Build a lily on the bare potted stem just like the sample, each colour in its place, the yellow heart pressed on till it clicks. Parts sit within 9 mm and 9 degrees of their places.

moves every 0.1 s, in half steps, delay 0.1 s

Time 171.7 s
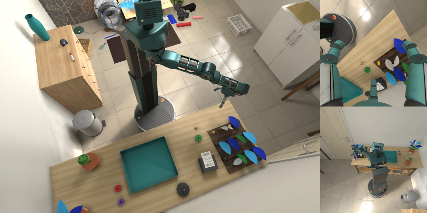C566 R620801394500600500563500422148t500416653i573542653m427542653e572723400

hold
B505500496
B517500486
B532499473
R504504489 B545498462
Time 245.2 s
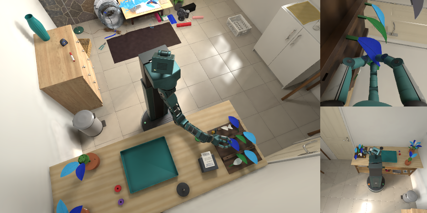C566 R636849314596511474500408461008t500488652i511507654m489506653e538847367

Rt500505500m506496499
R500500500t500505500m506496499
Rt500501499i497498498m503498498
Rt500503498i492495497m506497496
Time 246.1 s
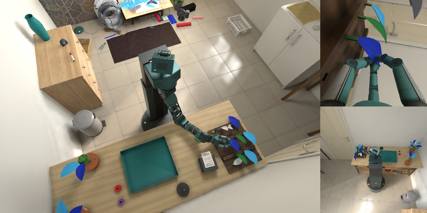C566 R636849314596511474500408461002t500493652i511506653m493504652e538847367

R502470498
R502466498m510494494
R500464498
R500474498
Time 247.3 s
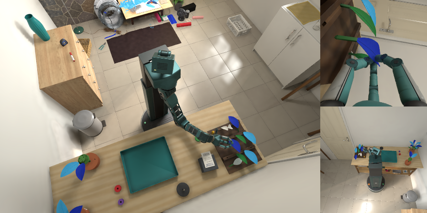C566 R631835307595509471497407463002t500493652i511506653m493504652e539845362

R430452423493514495500
R424448422493516495500
R416448423493516495500
R411448428493516495500
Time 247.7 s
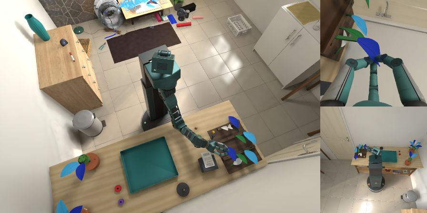C566 R615825290592504460490406468002t500493652i511506653m493504652e533843355

R407448433491516495500
R404448437489516498500
R399450442489516498500
R396450447489516498500
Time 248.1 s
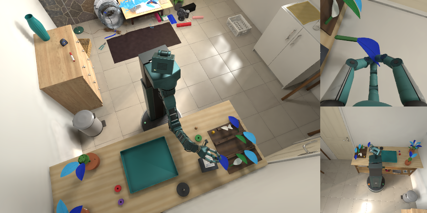C566 R594813276586499450485404476002t500493652i511506653m493504652e526841348

R393452453492518499500
R389454458490518500500
R388456462490518500500
R387460467490518502500
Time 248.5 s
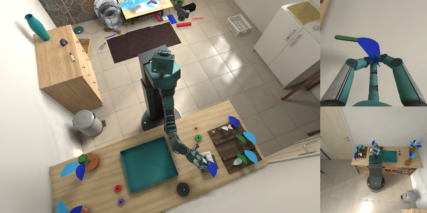C566 R570803267579494439482403485002t500493652i511506653m493504652e516838343

R383464469492520503500i487493493m509494495
R382470472494520503500
R380472474494522503500
R378474476494522503500
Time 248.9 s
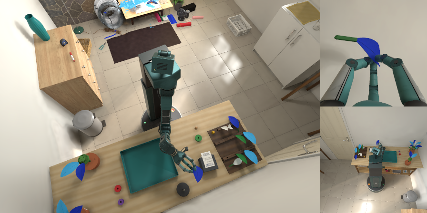C566 R544796260570493428483402493002t500493652i511506653m493504652e505836340

R377478480496522503500
R378482484496524503500
R376484489498524502500
R377488491498524502500
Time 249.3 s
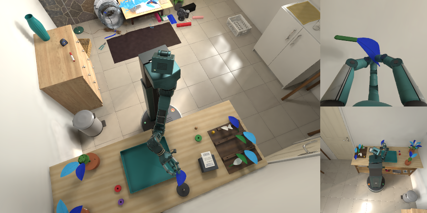C566 R517792256557493418484401498002t500493652i510506653m493504652e492833339

R375490495500524500500
R374490499500526500500
R375490503500526500500
R375494507502526500500
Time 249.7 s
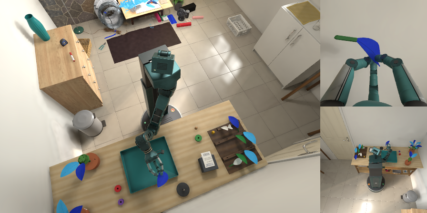C566 R489790255541493409485401501001t500493652i510506653m493504652e481831342

R374496513502526500500
R375498517502526500500
R378500521502526500500
R378502525502526498500t499508496i487494493m508494495
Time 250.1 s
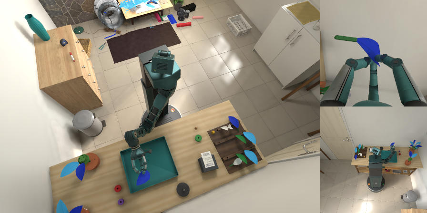C566 R462790259523494403485401502001t500493652i510506653m493504652e470828346

R379502531504526497500i487494493m508494495
R378504535504526497500i487494493m508494495
R381504541504526497500i487494493m508494495
R386504544501524496500i487494493m508494495
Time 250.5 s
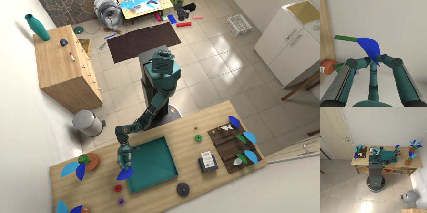C566 R435791266504496400483401503001t500493652i511506653m493504652e461826352

R388506545501524496500i486494493m508494495
R389508551503526495500i486494493m508494495
R390506557503526495500i486494493m508494495
R390506559501526496500i486494493m508494495
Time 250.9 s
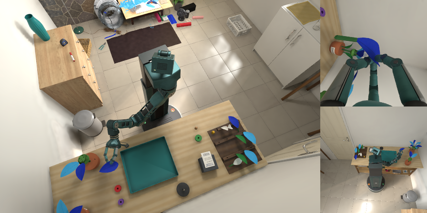C566 R410792277486498401480402505001t500493652i510506653m493504652e453824360

R391506563501526496500i486494493m508494495
R394506569501526496500t499508495i486494492m508494495
R396506570501526496500t499508495i486494492m508494495
R396506570501526494500t499508495i486494492m508494495
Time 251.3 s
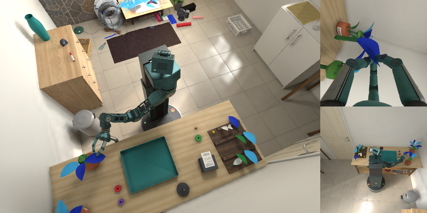C566 R386793291468500405478403508001t500493651i510506653m493504652e446821368

R398506570499526494500t499508496i486494492m508494495
R396506570499526494500t499508496i486494492m508494495
R396506566499526492500t499508496i486494492m508494495
R392504559497528492500t499508496i486494492m508494495
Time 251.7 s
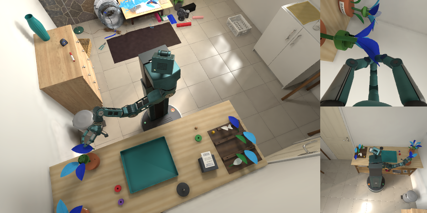C566 R363795306451501413475404513001t500493651i510506653m493504652e439815375

R401504527495526493500i486494492m508494495
R421502477493520493500t499508495i486494492m508494495
R445500438491512495500t499508495i486494492m508494495
R465502425493508497500t499508495i486494492m508494495
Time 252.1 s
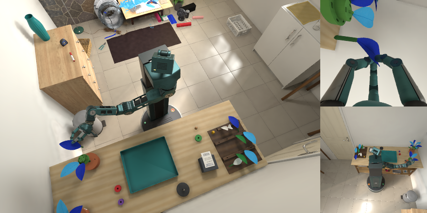C566 R345795305439499421473406522001t500493651i510506653m493504652e434804373

R480504428495508497500t499508496i486494492m507494495
R490504439497506496500t499508496i486495492m507494495
R496508454498504498500t499508496i486495492m507494495
R500516474t499508496i487495492m508493495
